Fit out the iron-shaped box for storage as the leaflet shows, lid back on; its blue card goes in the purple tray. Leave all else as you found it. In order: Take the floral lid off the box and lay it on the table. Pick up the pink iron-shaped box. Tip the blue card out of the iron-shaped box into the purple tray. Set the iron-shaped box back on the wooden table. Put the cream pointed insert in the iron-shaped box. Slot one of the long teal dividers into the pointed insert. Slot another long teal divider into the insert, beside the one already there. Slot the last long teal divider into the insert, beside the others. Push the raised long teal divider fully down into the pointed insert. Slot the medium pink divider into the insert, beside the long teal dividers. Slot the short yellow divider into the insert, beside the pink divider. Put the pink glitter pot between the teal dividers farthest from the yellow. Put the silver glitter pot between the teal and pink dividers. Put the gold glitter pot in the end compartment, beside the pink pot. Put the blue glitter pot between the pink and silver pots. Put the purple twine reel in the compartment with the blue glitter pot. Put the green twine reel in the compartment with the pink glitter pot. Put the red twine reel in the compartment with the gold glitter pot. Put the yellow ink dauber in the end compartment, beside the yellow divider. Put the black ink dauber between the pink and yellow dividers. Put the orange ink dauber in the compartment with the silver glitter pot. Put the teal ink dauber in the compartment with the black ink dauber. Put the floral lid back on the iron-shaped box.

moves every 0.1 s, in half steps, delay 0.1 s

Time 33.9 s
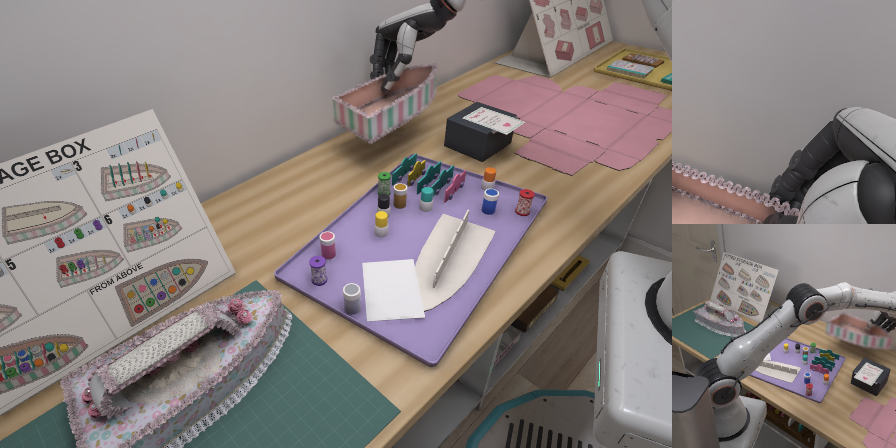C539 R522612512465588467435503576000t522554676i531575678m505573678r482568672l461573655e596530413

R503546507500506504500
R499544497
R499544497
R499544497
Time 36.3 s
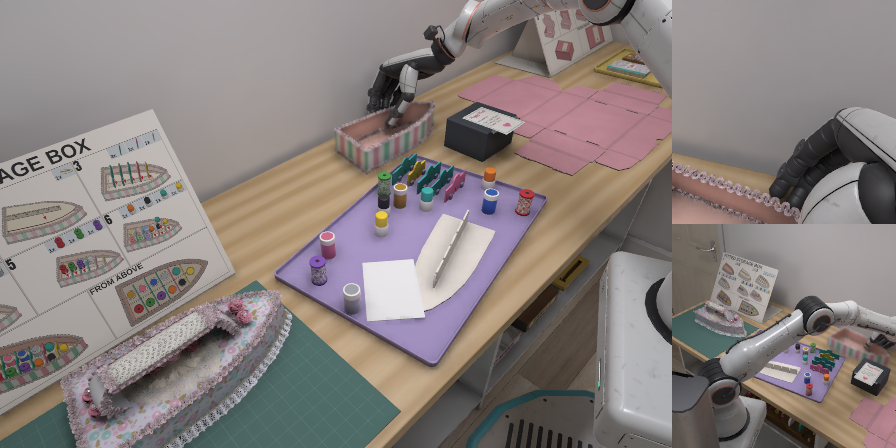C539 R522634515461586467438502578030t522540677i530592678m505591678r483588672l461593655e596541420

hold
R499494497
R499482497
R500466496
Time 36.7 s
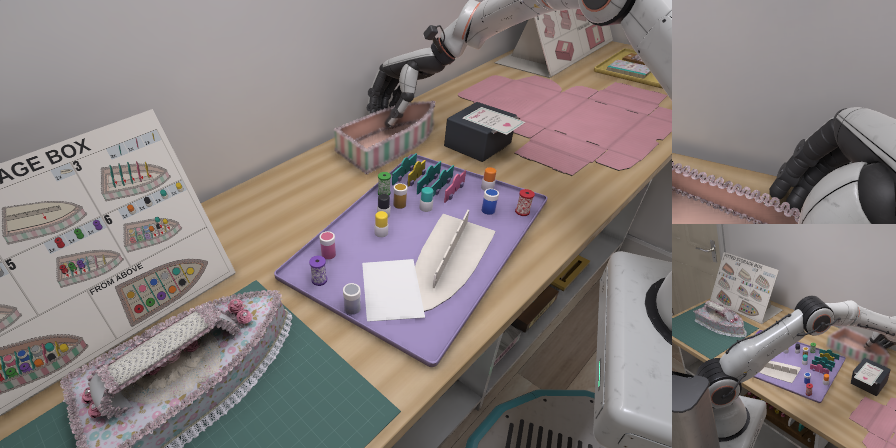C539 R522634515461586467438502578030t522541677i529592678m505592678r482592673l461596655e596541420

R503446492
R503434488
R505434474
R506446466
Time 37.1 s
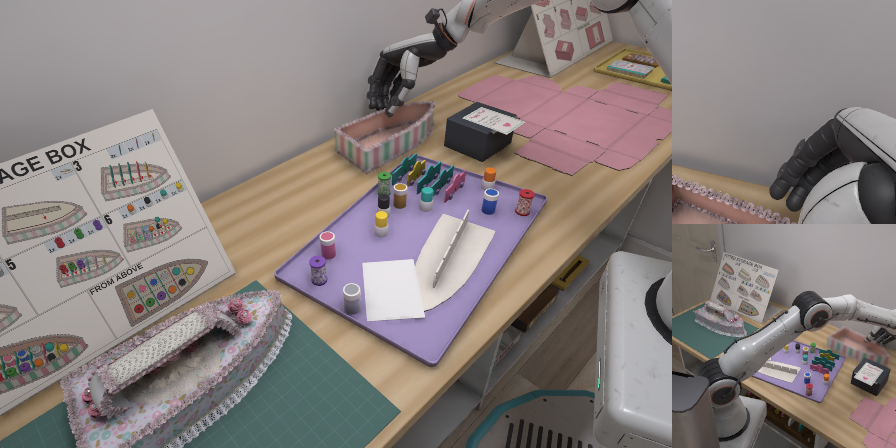C539 R522623514461586468438501579030t522541677i529592678m505592678r482592673l461596655e597535417

R505466467
R504488476
R501500487
hold
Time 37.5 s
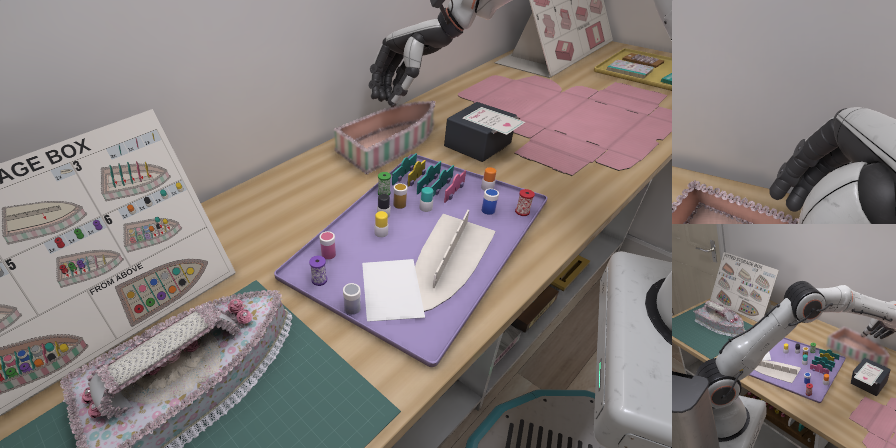C539 R523616508461586468438501579030t522541677i529592678m505592678r482592673l461596655e598527411

hold
hold
hold
hold
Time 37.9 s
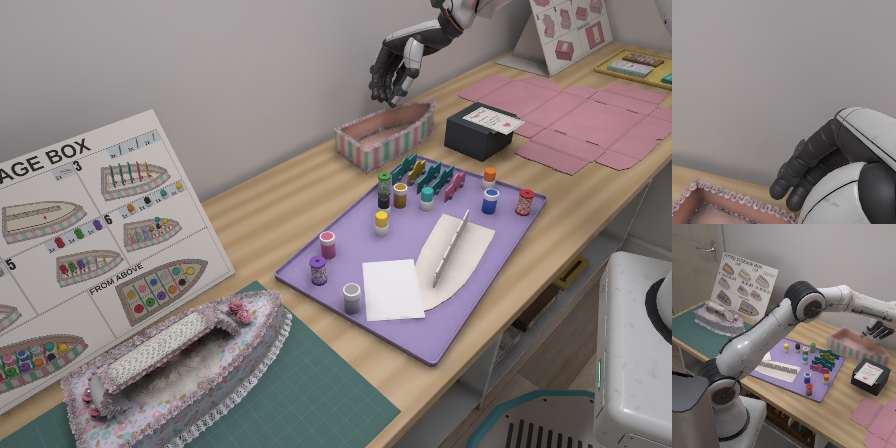C539 R523616507461586467438502578030t522541677i529592678m505592678r482592673l461596655e598527411

R502496494
R500496493
hold
hold
hold
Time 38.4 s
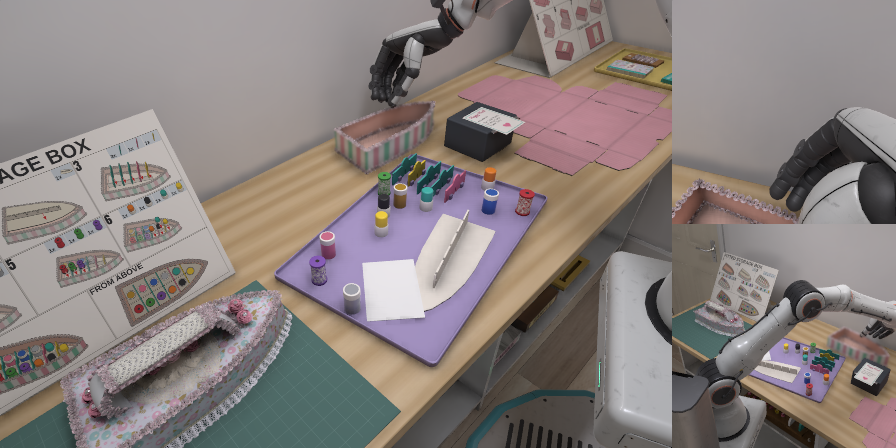C539 R523616507461586467438502578030t522541677i529592678m505592678r482592673l461596655e598526411

R502496497
Rt500496501i500506501m500498498
Rt499481503i498522503m501482484r501491495l502495498
Rt499461502i495539502m502470459r502472471l507475487
Rt500455499i493541498m503476446r503463442l510459461
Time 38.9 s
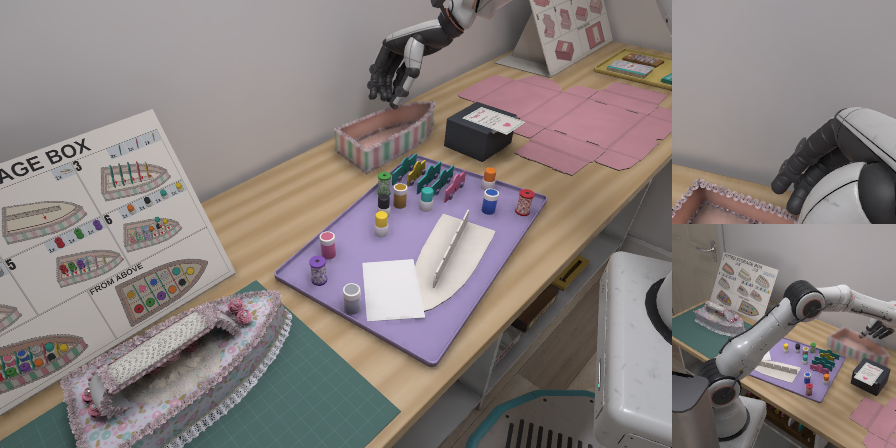C539 R523616507461586467438502578042t521530679i529607681m506580668r483587669l462592654e598526411

Rt501466497i494533495m502490453r503477432l508466439
Rt501479495i497518495m501498473l502486450
Rm501498489r501501484l500500474
Rm500500492r500500497l500503491
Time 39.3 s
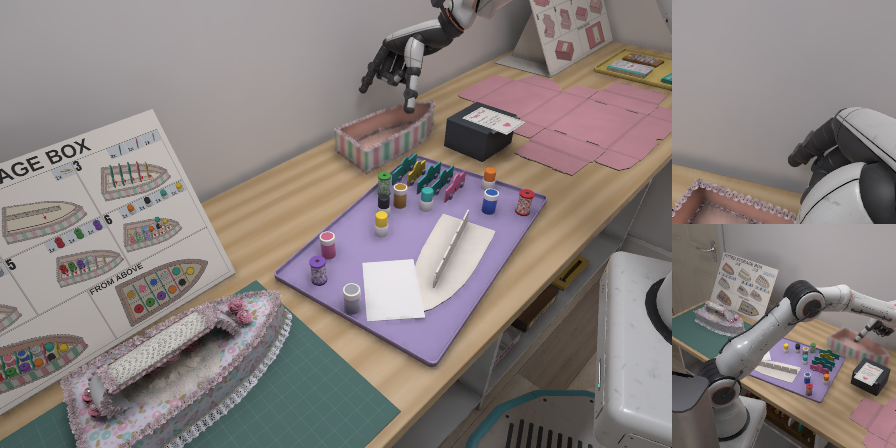C539 R523616507461586467438502579095t522488676i522647677m509561612r486556597l470554592e598526411

Rr500500498l500502495
Rt500499500l500501496
Rr500501498
hold
Rr500501499
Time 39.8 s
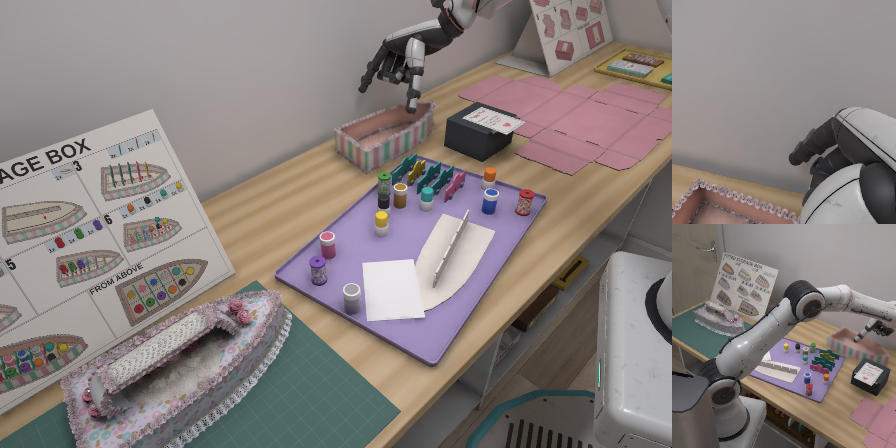C539 R523616507461586467438502578100t522484675i522648676m509562606r486557595l470556585e598526411

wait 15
R500482488502506501500t500506502i500495502
R500464481503512499500t500513502i500486502
R501446469504522498500t500517502i500482502
R502440461503528495500t500512500
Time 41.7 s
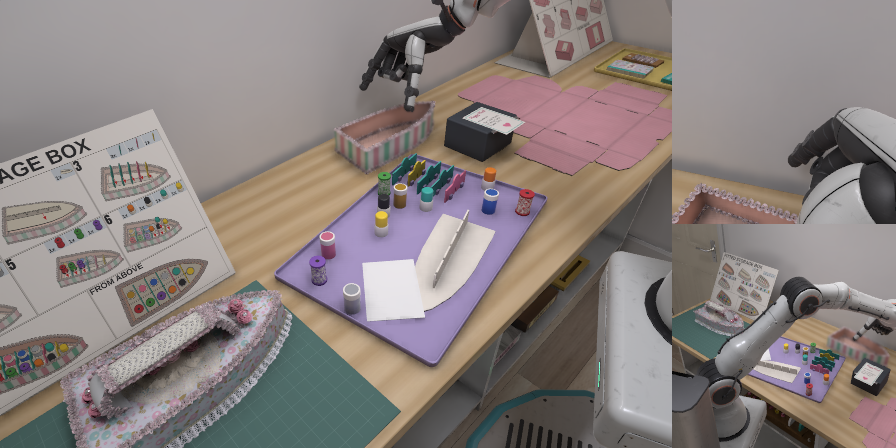C539 R523613505460586470442501581091t522490677i522642678m509562606r486557594l470556585e599522407

R502432453504532493500t499508499i499490499
R502430453504534493500t499509500i499489500
R499430454504534493500t500512500i500488500
R499434457503532492500t500512500i500487500
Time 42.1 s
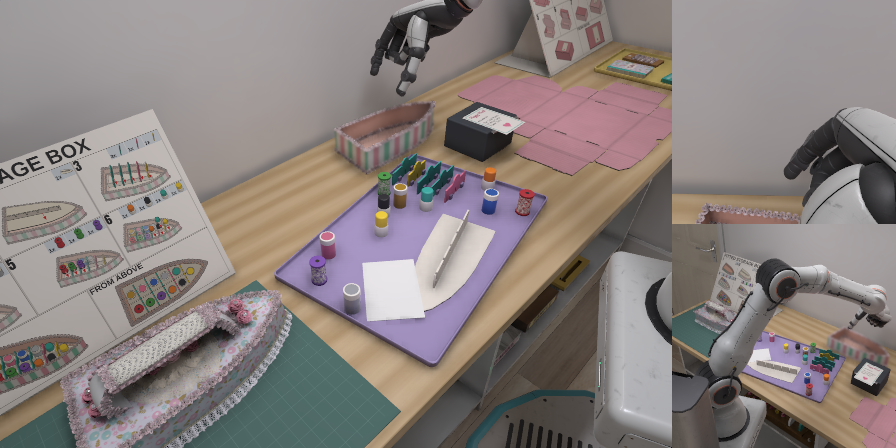C539 R523599497456588483463500593067t521505677i521624678m509562606r486557594l470556585e600506389

R499442461503526492500t500509500i500488500
R499456468502520494500t500509500i500488500
R500466474500518496500t500510500i500488500
R499470476500516496500t500510500i500490500
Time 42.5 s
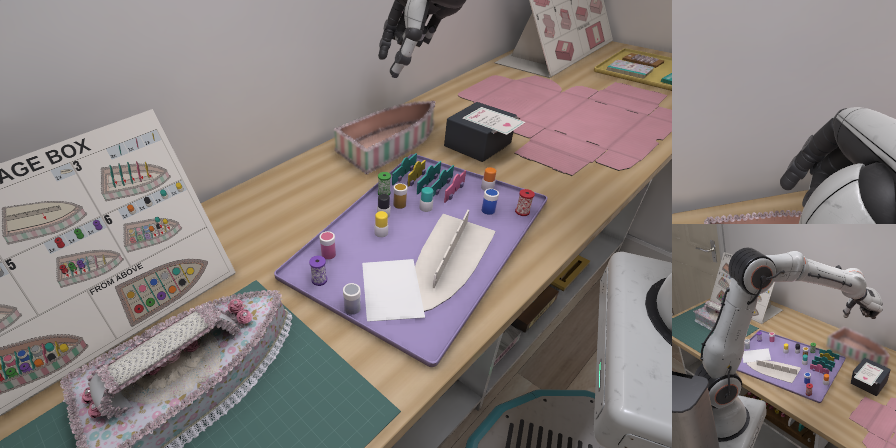C539 R524587490457590494484499599046t521518677i521609678m509562605r486557594l470556585e603498373

R500474474500516496500t500510500i500495500
R500480474500518496500t500510500i500496500
R502482475499518494500t500504499i500493499m500500499r500500499l500500499
R500484474500516493500i499499500m500500501r499500500
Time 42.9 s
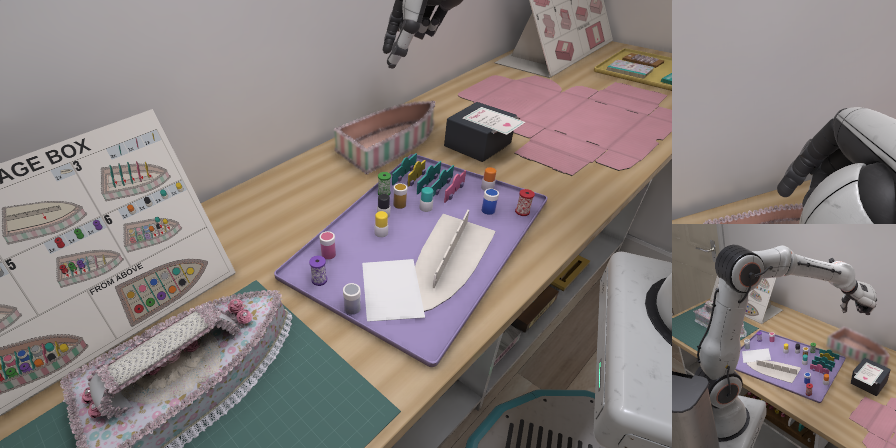C539 R524582485459591500498499600029t521530677i522600678m509562605r486557594l470556585e604495365

R502486468500522493500t501501500i500498500m500500501
R503488459500528493500t501511498i501492498m500500498r500500498l501500498
R504492453500532493500t500503501i499500500m500501500r501500500l501500500
R505496448500536493500t500504499i500495499m500500499r500500499l501500499
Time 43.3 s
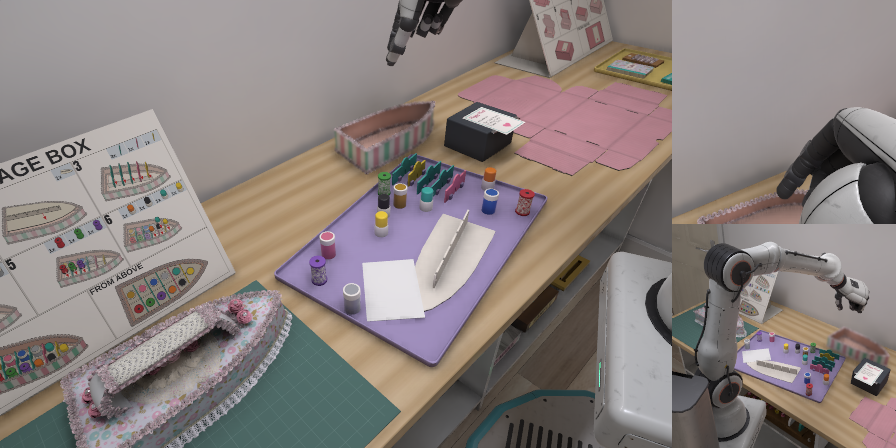C539 R524579478463593507514498599023t522535676i522596678m509561605r485557593l469556584e605494359

R507502449498538492500t499496501i499505501m500500502r500500501l500500501
R507506449497536491500
R505510451497536491500r500500501
R507514449497536491500
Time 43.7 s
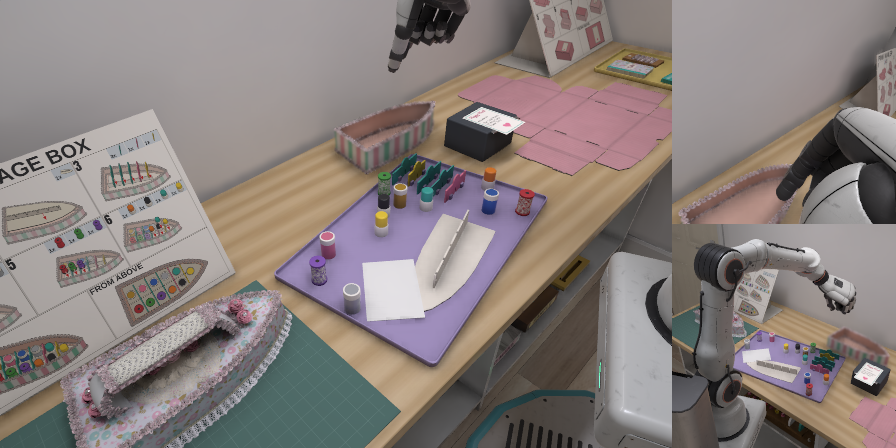C539 R526580468471594516541497591022t521536676i522597678m509561605r486557593l470556584e606493354

R508518448497536491500
R507520449495536492500
R507524449495538492500
R507526449494538491500
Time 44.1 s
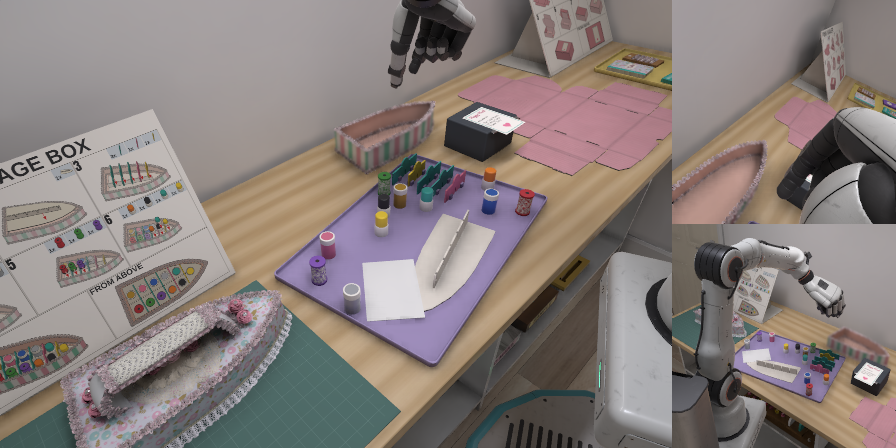C539 R529583457481596522564496577023t521535676i522598678m509562606r486557594l470556584e602494354

R508530448493536493500
R509530449493536493500
R509530449492538495500
R508532451492538495500
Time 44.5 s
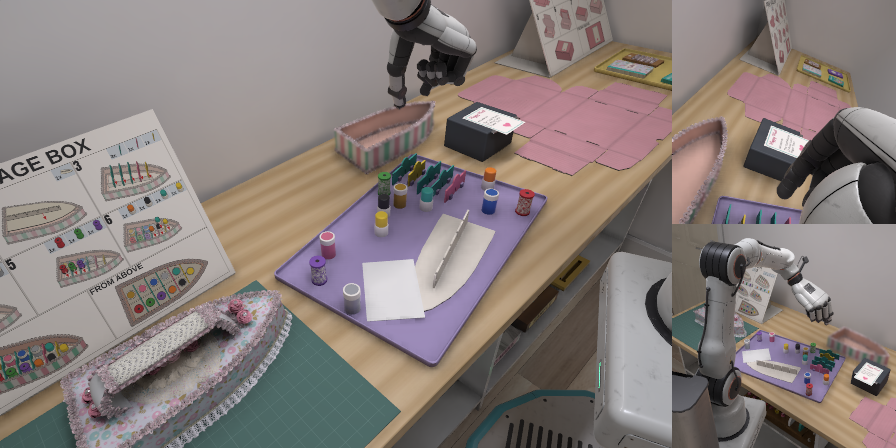C539 R531589446491597522583494556023t521535677i522598678m509562606r486557594l470556584e595496357

R511534450492536495500
R509536449492536495500
R509536449491538496500
R511538450491536496500
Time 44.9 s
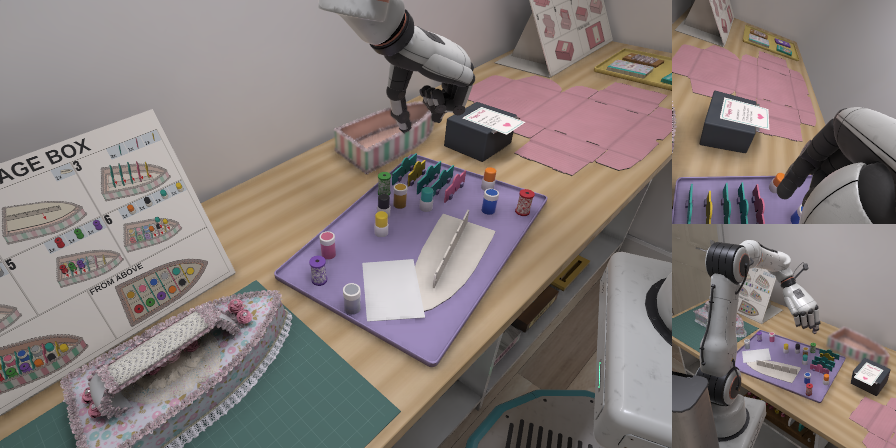C539 R533596434500598519595494531023t521535677i522598678m509562606r486557594l470556584e587498360

R512540448492536497500
R514540449492538497500
R514540449489538498500
R514540449489538498500
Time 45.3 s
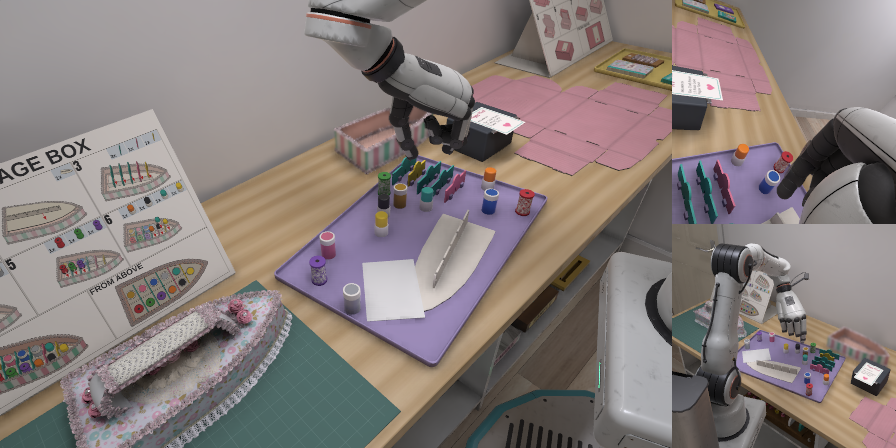C539 R536605423507599514600492504023t521535677i522598678m509562606r486557594l470556584e581501363

R514542449491536499500
R513542451492536502500
R515542450492536502500
R515542450490536501500
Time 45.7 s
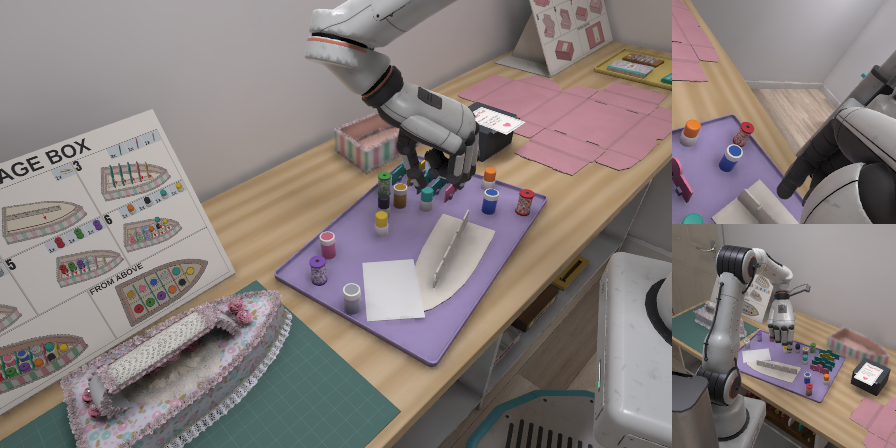C539 R539614412510599506597491477023t521535677i522598678m509562606r486557594l470556584e578504365

R514542452489534502500
R514538457491532503500
R511530464493526503500
R510522473495520504500
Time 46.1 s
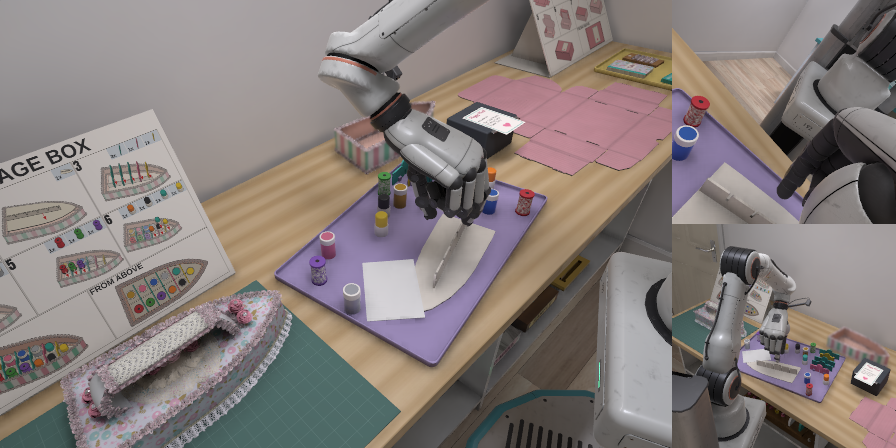C539 R541623401510599498588490453023t521535677i522598678m509562606r486557594l470556584e576505368

R506512483496512502500
R504504493497506501500
hold
hold
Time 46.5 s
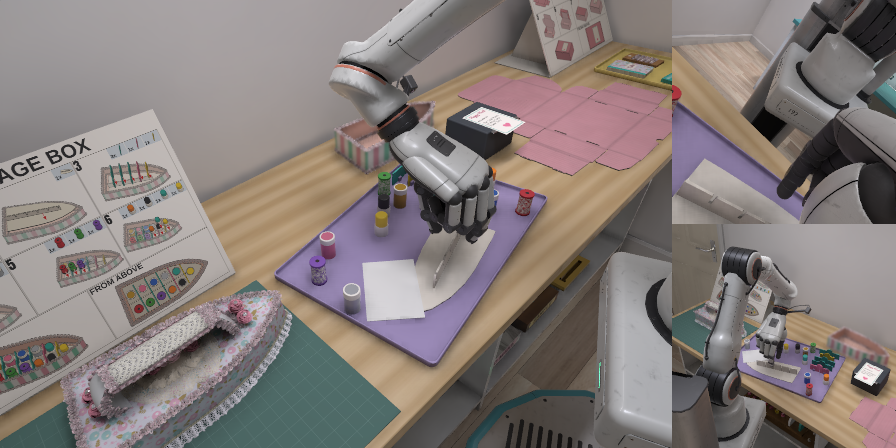C539 R543627397509599495583490445023t521535677i522598678m509562606r486557594l470556584e577505369

hold
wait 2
R502502501
hold
hold
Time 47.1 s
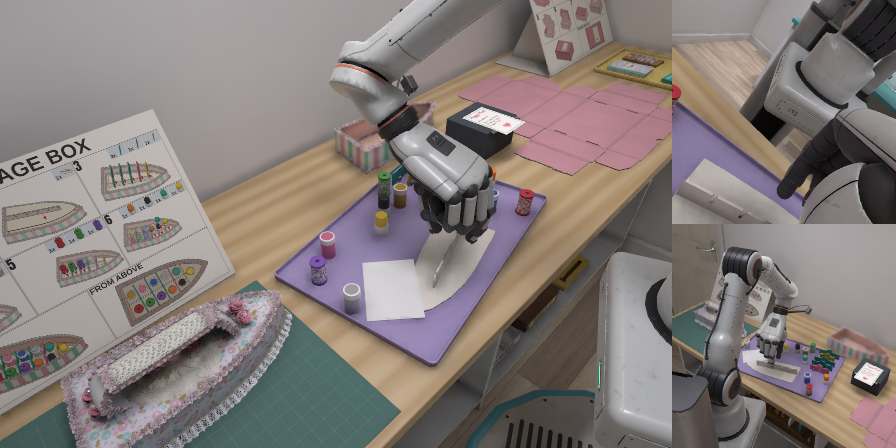C539 R543627397509599494582490444023t521535677i522598678m509562606r486557594l470556584e577506369

hold
R504512500t500506500i500496500
R504526500501498503500
R503530499i500495500
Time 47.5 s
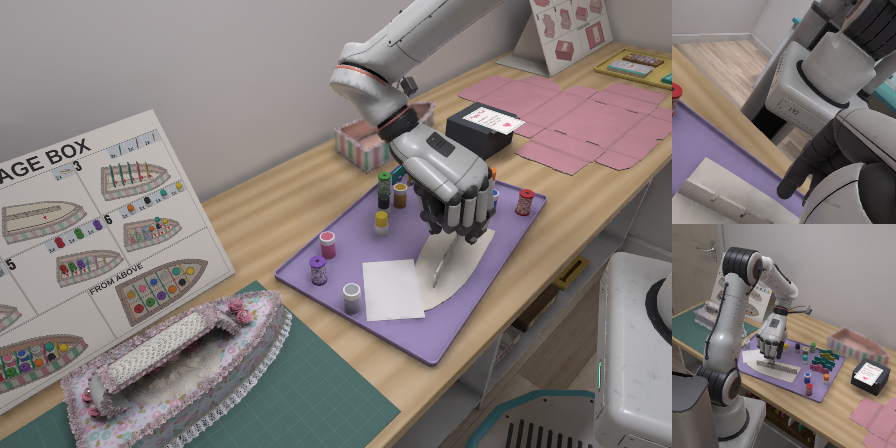C539 R543628397509599494582489444022t521536677i522597678m509562606r486557594l470556584e576506370

R504524498t500504500i500495500
R504514498t500504500i500495500
Ri500495500
Rt500504500i500495500
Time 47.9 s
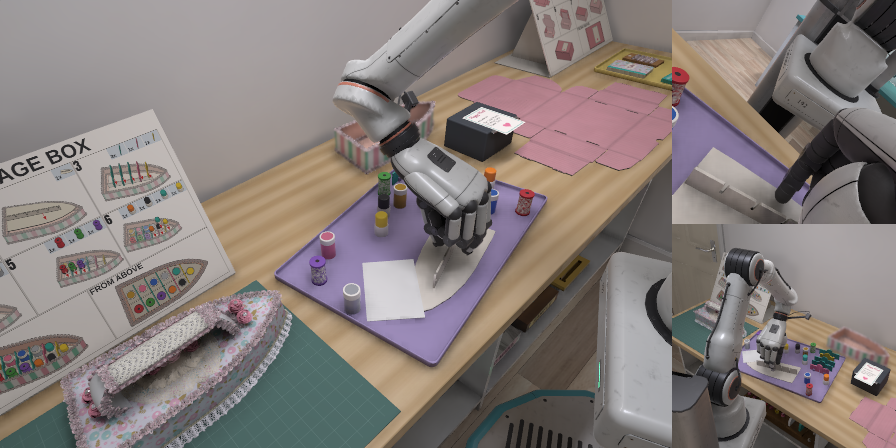C539 R543634397508600495583490445012t521543677i522591678m509561606r486557594l470556584e574507371

Rt500504500i500495500
Rt500504500i500495500
Rt500504500i501494500
Rt500504500i501494500
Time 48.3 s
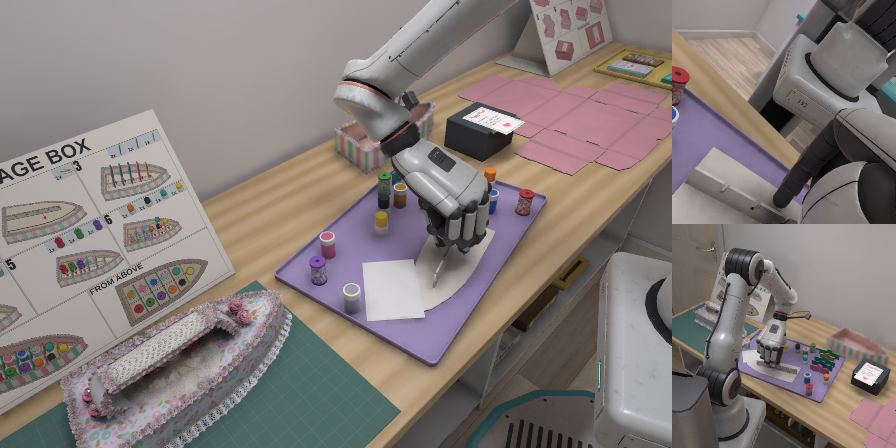C539 R543634397508600495583491445005t522547677i522585678m509562606r486557594l470556584e575507371

Rt500504500i501494500
Rt500504500i501494500
Rt499504500i500494500
Rt499504500
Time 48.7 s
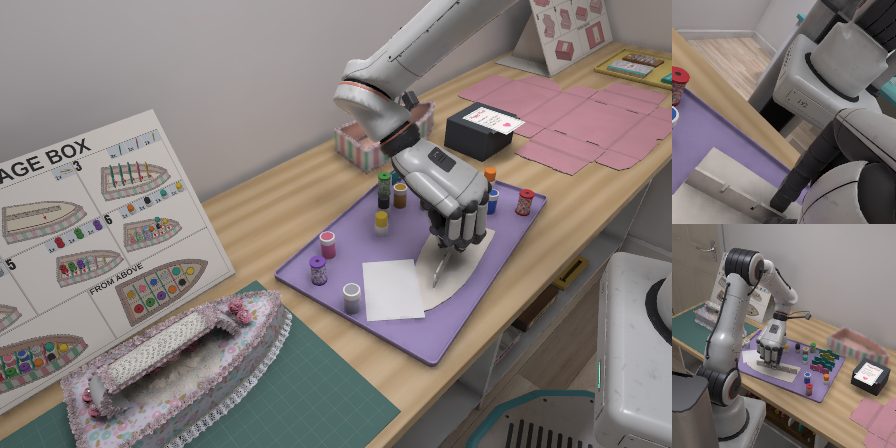C539 R543634397508600495583491445000t522552677i523578679m509562606r486557594l470556584e575507371

Rt500505500
Rt501503499i501495498m500500499
Rt501508497i502489496m500500496r500501497l501500497
Rt502513495i503484494m500499495r500500496l501501496
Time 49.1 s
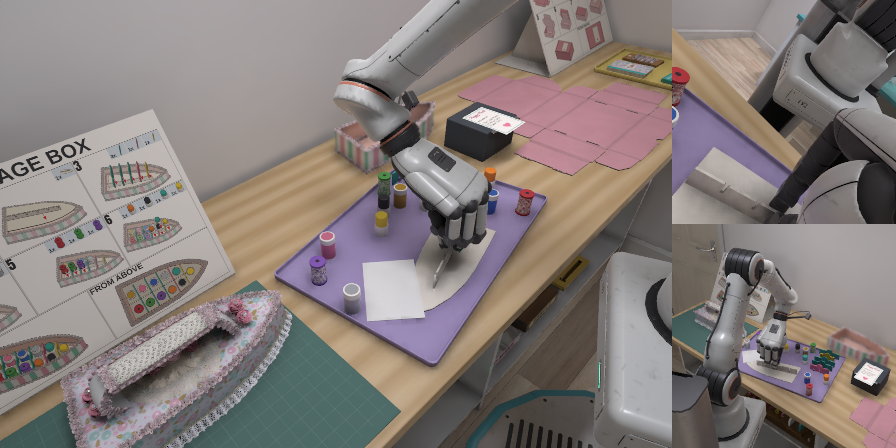C539 R543634397508600495583491445000t521555677i523575679m509562605r486557594l470556584e575507371

Rt501515495m500500495r500500496
Ri502485495m500500495r500500496l501501496
Rm500500495r500500496
R503496499m500500496r500501496l501501497
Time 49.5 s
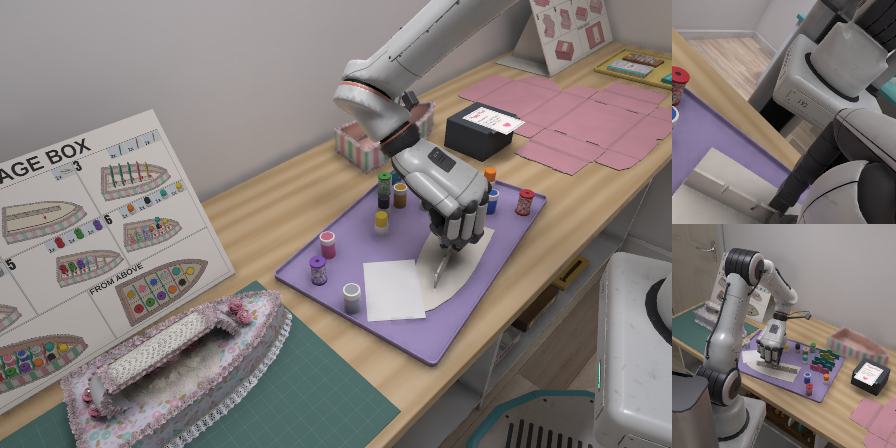C539 R543634397508600495583490445000t521555676i524574678m509561599r486557589l470557580e574507371

R509488501500496500500m500500496r500501496l500501497
R517480499500494500500m500500496r500501496l500501497
R527476499500490500500m500500496r499501496l500501497
R529474500500488500500m500501497r499501496l500501497
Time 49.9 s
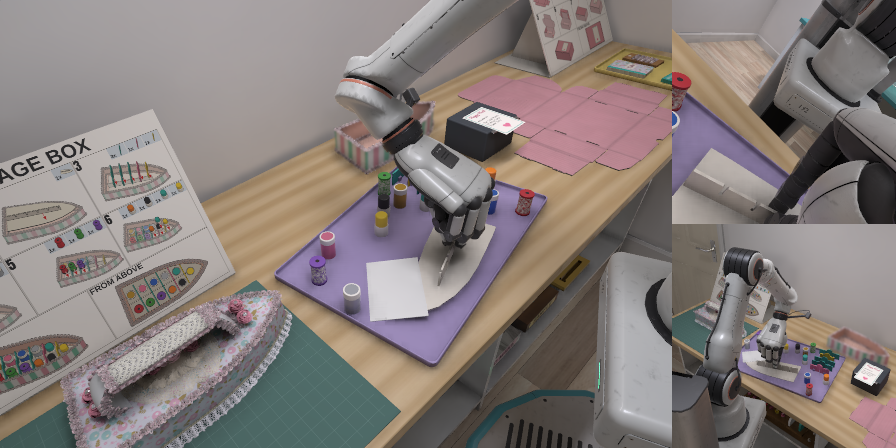C539 R545632397508600495584490447000t521555676i524573678m509561594r486558584l470558576e576506370

R521466501500490500500
R507458504501494498500t502515495m500502498r500502498
R496452517502486497500
R490454530502476497500
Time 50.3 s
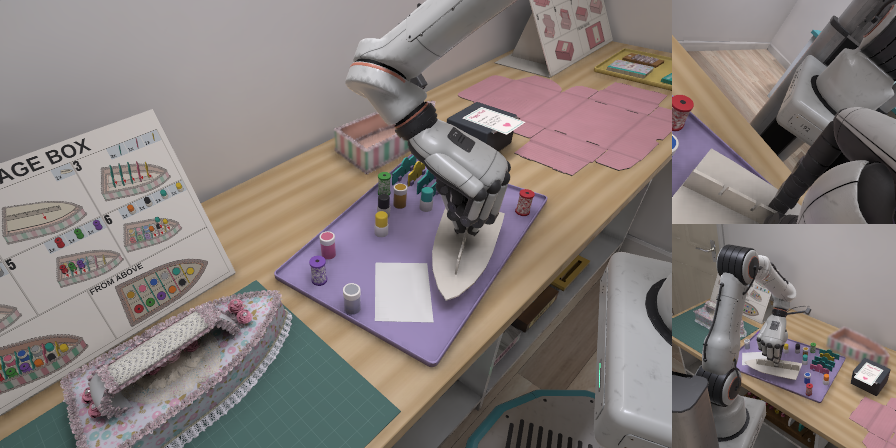C539 R549624398508600495588491453000t521555676i524573678m509563590r486559580l469559573e582502366

R488462540501468498500
R488472545504464498500
R487480546504462498500
R487486546504462498500
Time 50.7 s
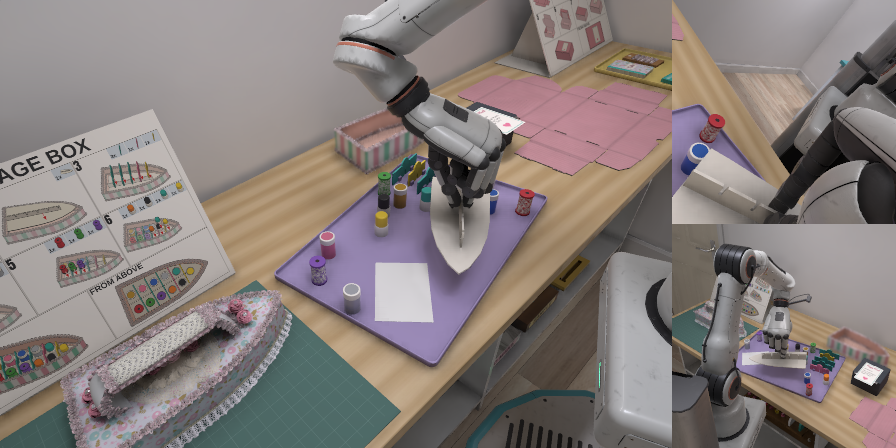C539 R546616406509600499596491474000t521555676i524573678m509564589r486560580l469559573e583501364

R488488547506462499500
R489490546504462500500
R489490546504462500500
R487490546504464500500
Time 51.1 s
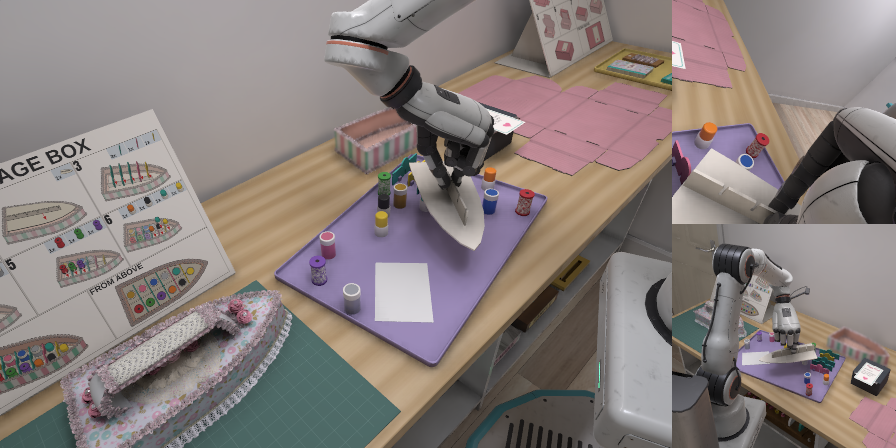C539 R544614416509600503600491502000t521555676i524573678m509564589r486560580l469559573e582501363

R487490546504462500500
R488492547504462500500
R489492546506462502500
R488490547505462503500
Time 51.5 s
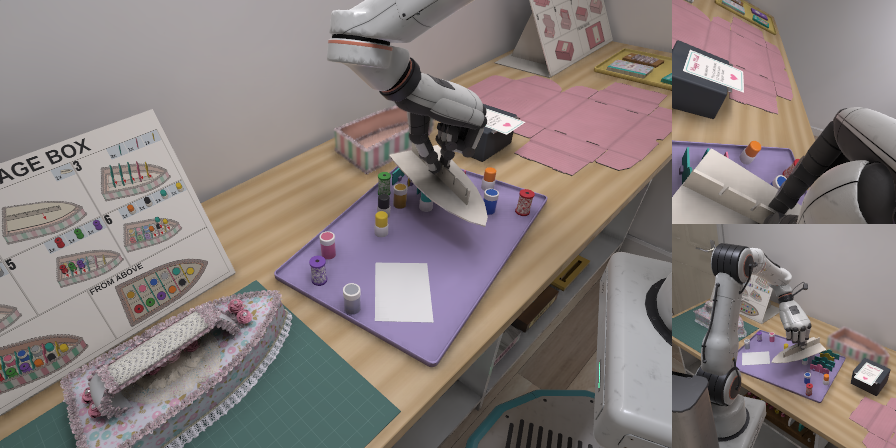C539 R541612427508599507595491530000t521555676i524573678m509564589r486560580l469559573e584500362

R489490546503462502500
R491490547503462502500
R489490546505462503500
R489492546505462503500
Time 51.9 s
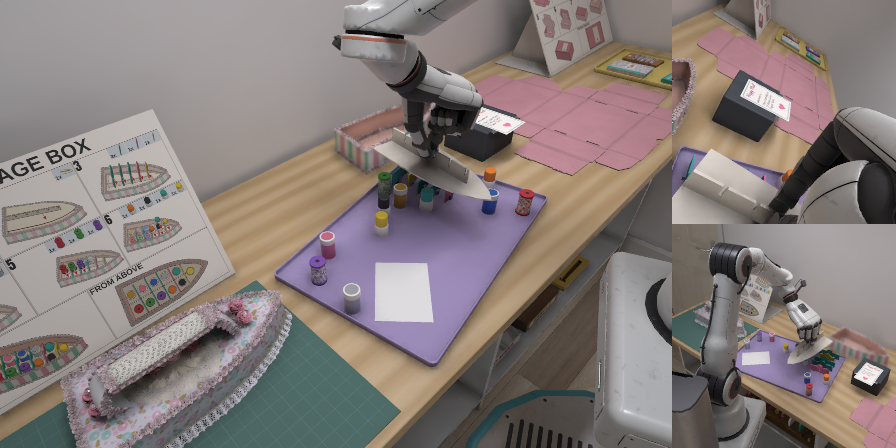C539 R538610437504599510583491556000t521555676i524573678m509564589r486560580l469559573e587499361

R490490548505462503500
R491490547503464502500
R490490548502462504500
R488490547504462505500
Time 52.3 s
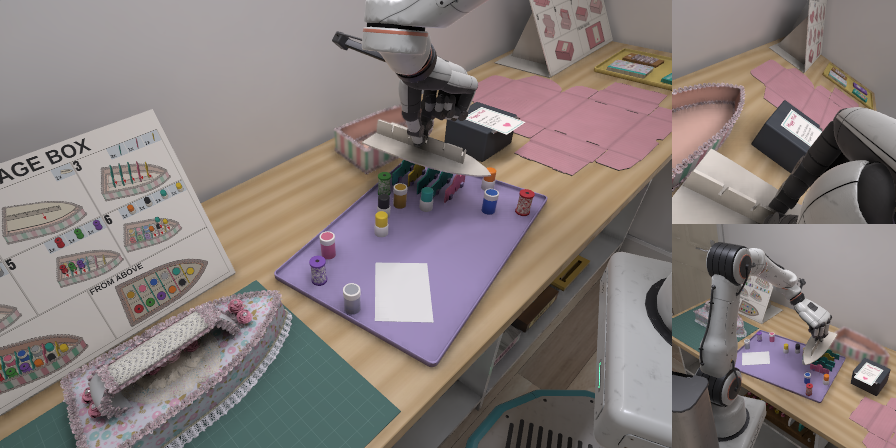C539 R535609448500599512564491576000t521555676i524573678m509564589r486560580l469559573e592497360

R490490548504462505500
R490490548504462505500
R491490547502462504500
R491490547502462504500
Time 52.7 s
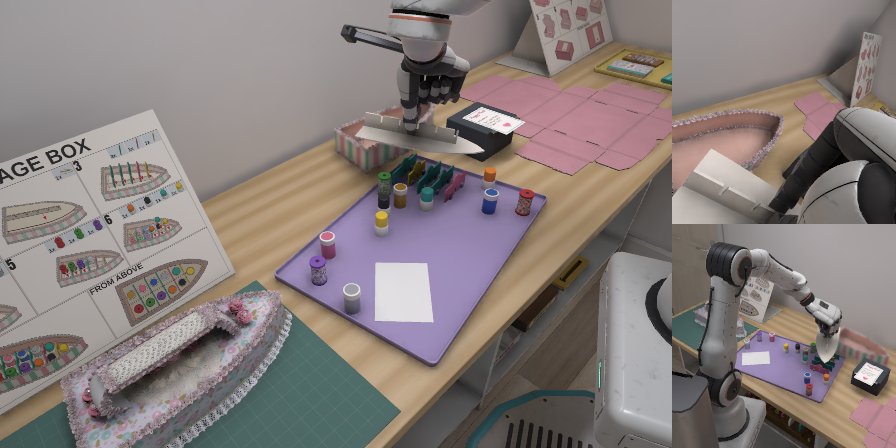C539 R532607459494599511540492591000t521555676i524573678m509564589r486560580l469559573e596496360

R490490548504462505500
R490490548504464505500
R490490548501464506500
R490490548501462506500
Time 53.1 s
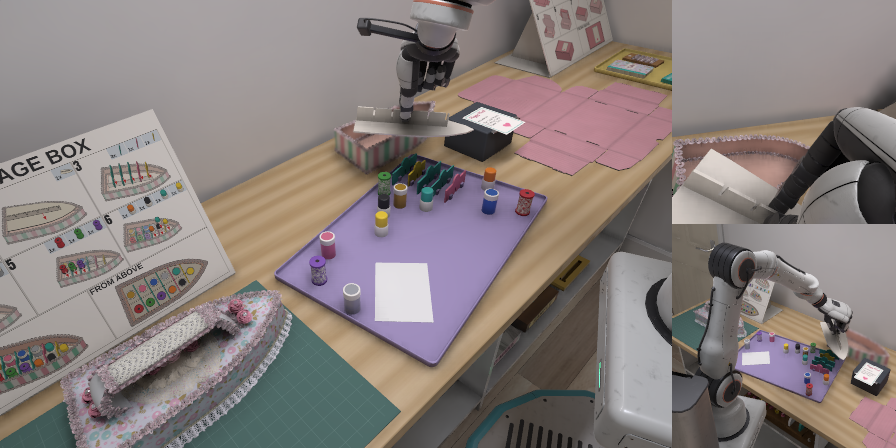C539 R530606469490599510513492599000t521555676i524573678m509564589r486560580l469559573e599496363

R489490546502466504500
R492490542502468504500
R492492538501472506500
R495494533501478506500
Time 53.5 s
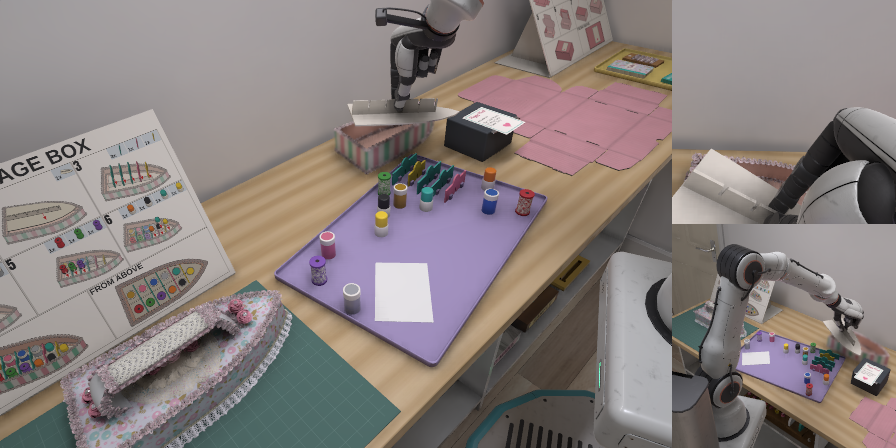C539 R527605479486599506486493599000t521555676i524573678m509564589r486560580l469559573e599497368

R496494528502482504500
R495496526501482503500
R496498524501482503500
R498500525501482503500
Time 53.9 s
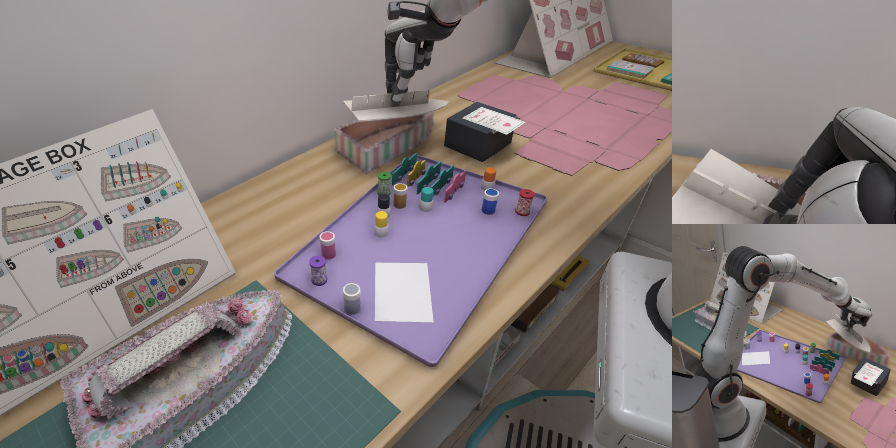C539 R525604485484599503471493595000t521555676i524573678m509564589r486560580l469559573e598499373

R496500524501482503500
R495500526501482503500
R494506527500478504500
R493514533498474503500
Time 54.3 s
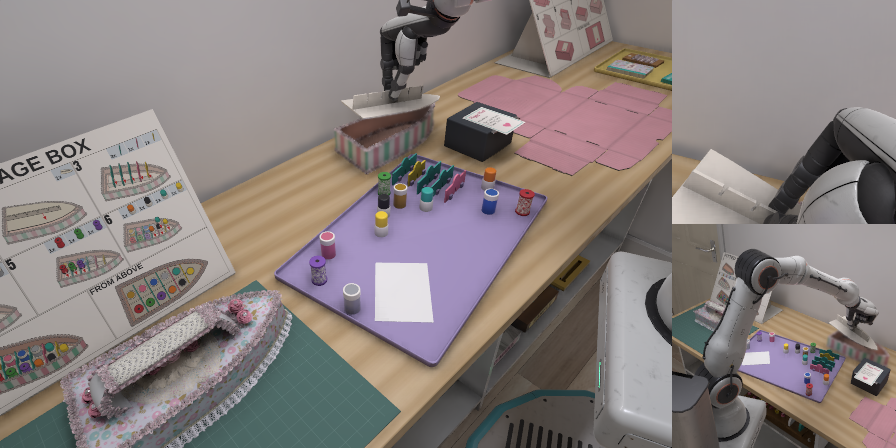C539 R524605490483599500458492590000t521555676i524573678m509564589r486560580l469559573e598502379

R492524531501478503500
R494532520501486503500
R498526506
R502508501501498503500
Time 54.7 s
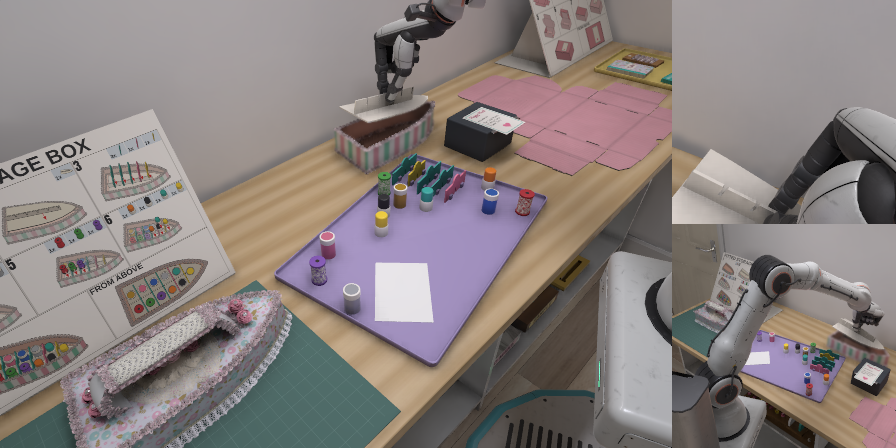C539 R523610496483598497444493582000t521555676i524573678m509564589r486560580l469559573e596507388

R502498497
hold
hold
hold
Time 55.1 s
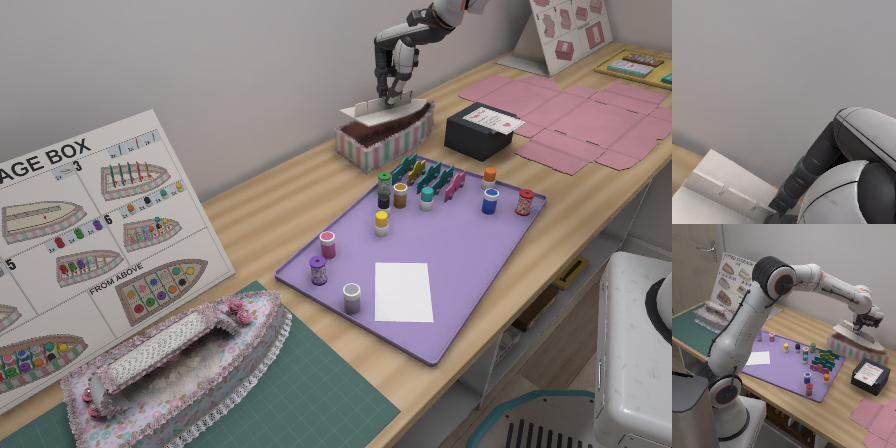C539 R523612497482598497443492582000t521555676i524573678m509564589r486560580l469559573e596508389

hold
R499496497
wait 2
R502498497500502500500
R503508499497504501500
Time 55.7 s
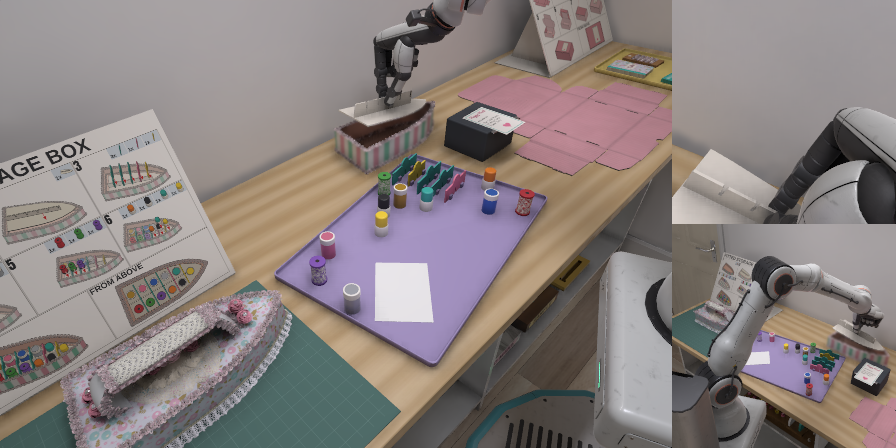C539 R522612496481598497443492582000t521555676i524573678m509564589r486560580l469559573e596507389

R503518502497504501500
R507530504499504502500
R508536503
R509540504500500500500
